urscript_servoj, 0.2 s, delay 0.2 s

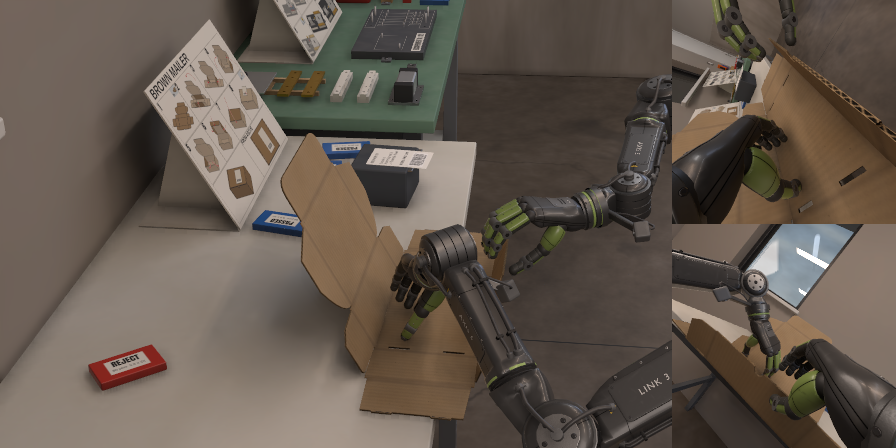R joints 88 47 -103 137 -8 -54 94, 443 -12 881, 57 41 -71, 57 43 70, 38, tips 15 21 125, 21 74 125, 4 74 125, -13 75 122, -28 77 109. L joints 52 29 -36 97 64 -78 -45, 557 102 818, 42 3 -91, -16 99 -4, 60, tips 14 -9 124, 21 -84 125, 4 -84 125, -13 -85 121, -28 -87 109. Torso joints 252. Base. Camera 90 1480 1724, 35 -82 -45, -93 -37 -4
servoj([1.5288, 0.8205, -1.7994, 2.3939, -0.1368, -0.9435, 1.6450]) # right
rq_move(154) # right
set_thumb([0.015, 0.021, 0.125]) # right
set_index([0.021, 0.074, 0.125]) # right
set_middle([0.004, 0.074, 0.125]) # right
set_ring([-0.013, 0.075, 0.122]) # right
set_little([-0.028, 0.077, 0.109]) # right
servoj([0.9129, 0.4977, -0.6230, 1.6982, 1.1097, -1.3536, -0.7842]) # left
rq_move(94) # left
set_thumb([0.014, -0.009, 0.124]) # left
set_index([0.021, -0.084, 0.125]) # left
set_middle([0.004, -0.084, 0.125]) # left
set_ring([-0.013, -0.085, 0.121]) # left
set_little([-0.028, -0.087, 0.109]) # left
set_torso([0.252])
set_base([0.000, 0.000, 0.0000])

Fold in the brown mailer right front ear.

servoj([1.3754, 1.1625, -1.7141, 2.2969, -0.4654, -0.3716, 1.8086]) # right
rq_move(149) # right
set_thumb([0.015, 0.020, 0.125]) # right
set_little([-0.028, 0.076, 0.109]) # right
servoj([0.8915, 0.4988, -0.6263, 1.6845, 1.1135, -1.3420, -0.7947]) # left
rq_move(100) # left
set_thumb([0.027, -0.011, 0.125]) # left
set_index([0.023, -0.085, 0.125]) # left
set_middle([0.004, -0.085, 0.125]) # left
set_ring([-0.013, -0.084, 0.121]) # left
set_torso([0.250])
set_base([0.000, 0.000, 0.0002])
